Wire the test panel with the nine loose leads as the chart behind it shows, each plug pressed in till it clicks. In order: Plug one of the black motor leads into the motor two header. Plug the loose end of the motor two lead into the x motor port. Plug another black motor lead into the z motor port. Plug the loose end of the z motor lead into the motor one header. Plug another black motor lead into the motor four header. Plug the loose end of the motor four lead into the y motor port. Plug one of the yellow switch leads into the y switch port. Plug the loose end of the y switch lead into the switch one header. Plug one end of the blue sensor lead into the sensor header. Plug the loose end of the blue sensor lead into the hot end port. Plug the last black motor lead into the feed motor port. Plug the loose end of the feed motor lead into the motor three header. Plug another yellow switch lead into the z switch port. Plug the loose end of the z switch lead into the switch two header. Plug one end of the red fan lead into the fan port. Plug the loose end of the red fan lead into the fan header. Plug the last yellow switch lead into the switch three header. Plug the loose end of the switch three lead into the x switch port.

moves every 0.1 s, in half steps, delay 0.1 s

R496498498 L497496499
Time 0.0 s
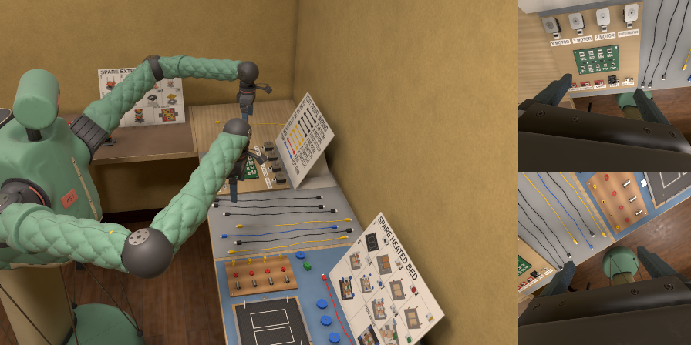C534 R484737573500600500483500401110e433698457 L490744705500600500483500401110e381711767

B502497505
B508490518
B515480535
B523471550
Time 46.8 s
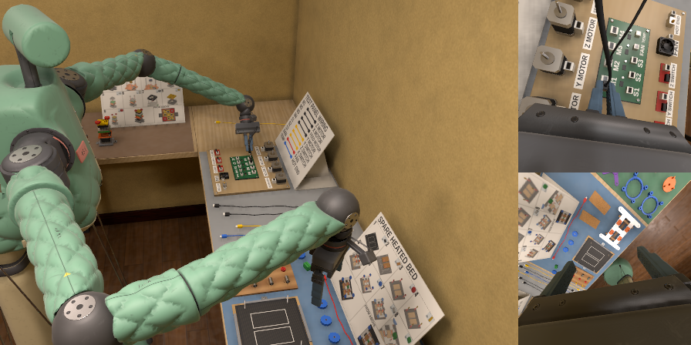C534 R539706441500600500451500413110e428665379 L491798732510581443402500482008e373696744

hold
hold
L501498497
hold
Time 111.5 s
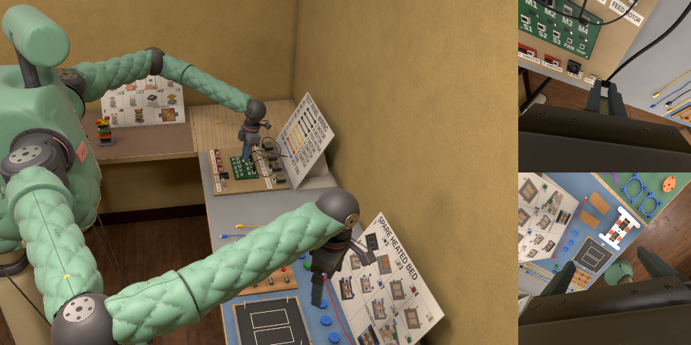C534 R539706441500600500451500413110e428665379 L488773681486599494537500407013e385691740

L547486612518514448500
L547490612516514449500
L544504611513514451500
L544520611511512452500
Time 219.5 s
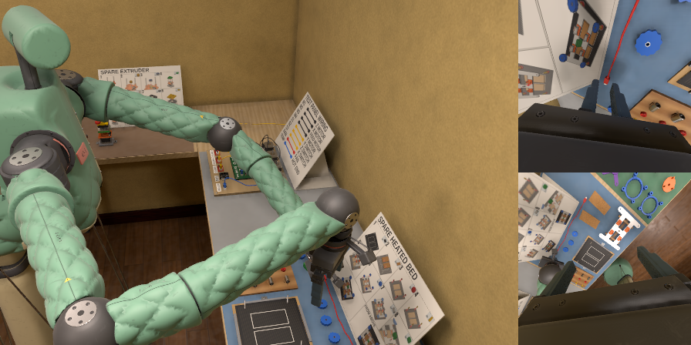C534 R539706441500600500451500413110e428665379 L559796535522589541406531483021e469700603

L498504508496502500495
L497514523488504503500
L499526538478506506500
L498534543467506508500
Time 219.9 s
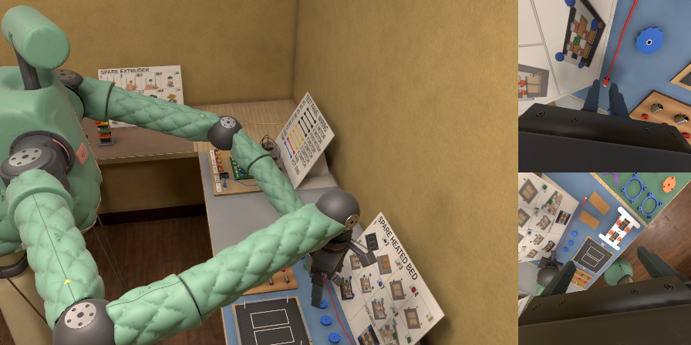C534 R539706440500600500451500413110e428665379 L559798537521591536406529483016e469700607

L497536541469506507500
L498534532480504505500
L497526515
L496518509
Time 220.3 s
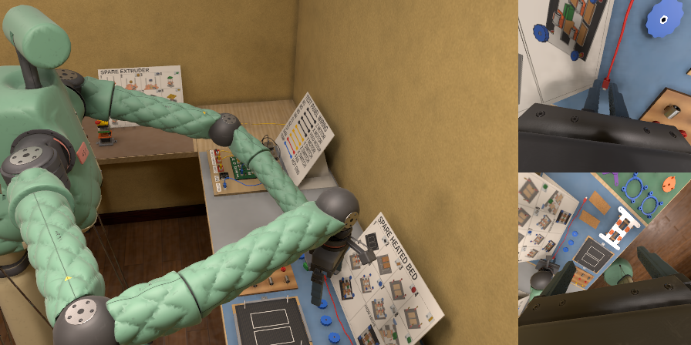C534 R539706441500600500451500413110e428665379 L559806545518597518404521482016e468706622

L496512505
L496510509e496514474
L496508509
hold
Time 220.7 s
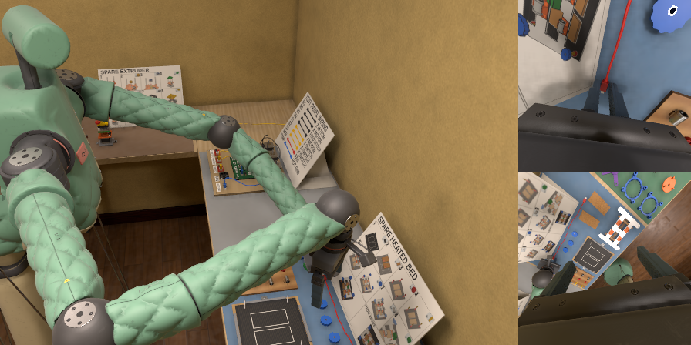C534 R539706440500600500451500413110e428665379 L559810546518597518404521482016e467708623

hold
L498496501500500500483
L497498499
hold
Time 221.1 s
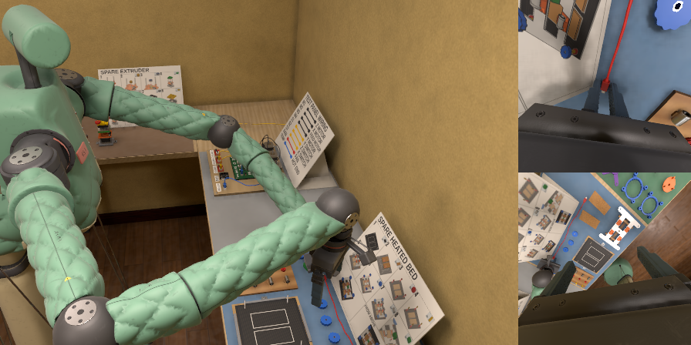C534 R539706441500600500451500413110e428664379 L559810546518597518404521482012e467708623

hold
hold
hold
L495480503
L494462510
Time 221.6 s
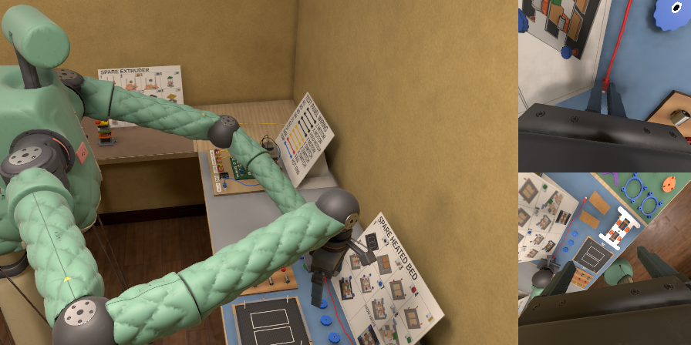C534 R539706441500600500451500413110e428664379 L559810546518597518404521482011e467708623

L493458539
L487468568e499486549
L484482588e494490564
L486490594e489496564
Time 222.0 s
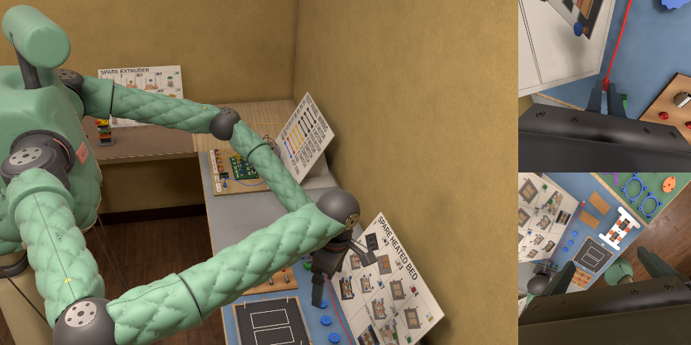C534 R539706440500600500451500413110e428664379 L557803553518597518404521482011e468704633

L484498595e485502565
L484498591e485502557
L482498596e483502561
L482496596e479500563
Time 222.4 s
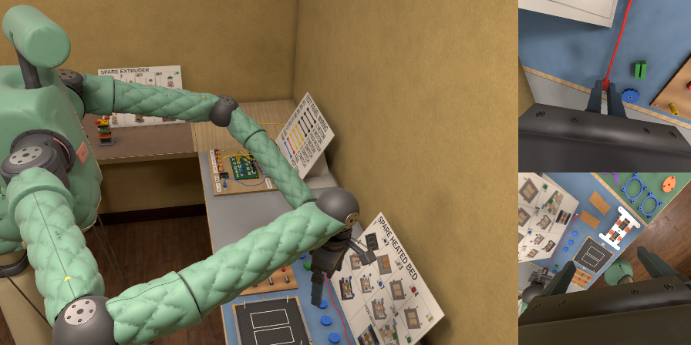C534 R539706441500600500451500413110e428665379 L555803572518597518404521482011e465701650

L484496595e479500559
L484496595e480500553
L484496595500502500500e477498555
L483496593e474502555
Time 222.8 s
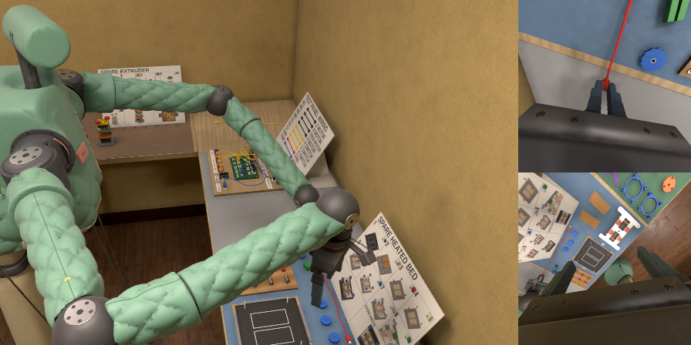C534 R539706441500600500451500413110e428665379 L551803592518597518404521482011e460699667

L484496595e473502553
L483498593e475502547
L483498593e474500546
L483498593e472502544
